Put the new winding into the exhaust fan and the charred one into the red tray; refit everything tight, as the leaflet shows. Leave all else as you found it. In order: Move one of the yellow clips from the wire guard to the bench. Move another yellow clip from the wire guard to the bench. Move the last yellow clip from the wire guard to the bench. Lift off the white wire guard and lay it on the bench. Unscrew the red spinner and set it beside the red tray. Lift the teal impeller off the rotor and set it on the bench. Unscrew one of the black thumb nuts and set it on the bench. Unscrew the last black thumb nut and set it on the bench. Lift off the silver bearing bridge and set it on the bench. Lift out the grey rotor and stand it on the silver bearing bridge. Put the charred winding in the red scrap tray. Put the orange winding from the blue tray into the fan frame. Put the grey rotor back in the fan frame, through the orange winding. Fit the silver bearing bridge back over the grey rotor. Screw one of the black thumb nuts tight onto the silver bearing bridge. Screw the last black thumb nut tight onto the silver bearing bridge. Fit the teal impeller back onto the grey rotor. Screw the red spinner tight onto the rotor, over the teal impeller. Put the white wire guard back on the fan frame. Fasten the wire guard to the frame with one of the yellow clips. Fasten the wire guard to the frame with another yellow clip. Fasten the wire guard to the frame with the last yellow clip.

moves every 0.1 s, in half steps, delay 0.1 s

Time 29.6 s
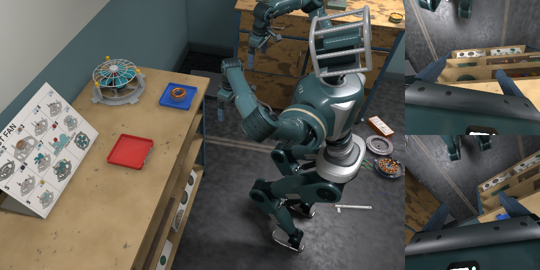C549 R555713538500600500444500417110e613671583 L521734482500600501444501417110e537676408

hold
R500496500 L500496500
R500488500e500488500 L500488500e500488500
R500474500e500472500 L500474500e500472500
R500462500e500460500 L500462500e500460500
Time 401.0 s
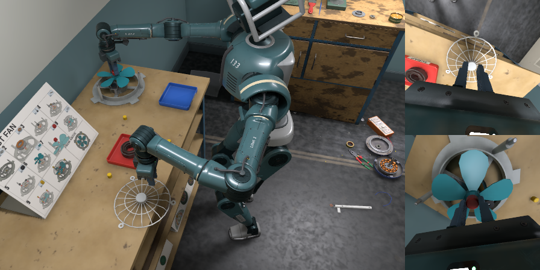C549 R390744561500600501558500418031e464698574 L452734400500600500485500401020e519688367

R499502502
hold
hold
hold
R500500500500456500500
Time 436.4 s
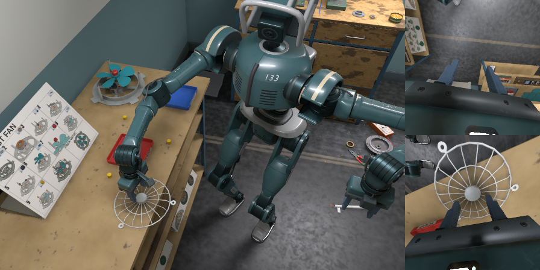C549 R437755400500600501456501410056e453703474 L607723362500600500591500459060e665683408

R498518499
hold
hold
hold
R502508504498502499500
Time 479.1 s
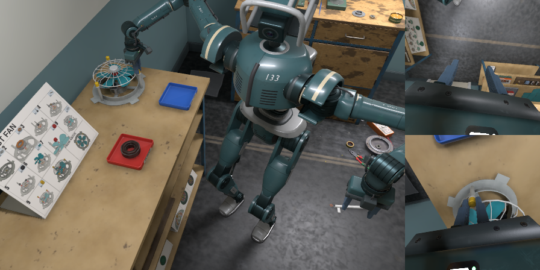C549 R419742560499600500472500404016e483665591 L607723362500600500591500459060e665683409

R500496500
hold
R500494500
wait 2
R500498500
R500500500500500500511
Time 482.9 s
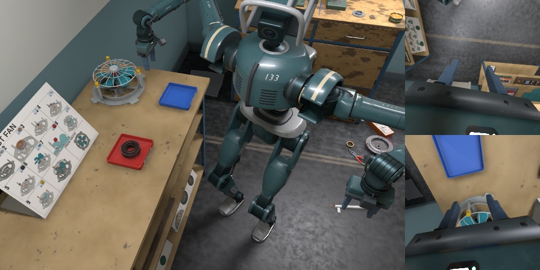C549 R437723545500600500472500404060e495659593 L607723362500600500591500459060e665683409

done
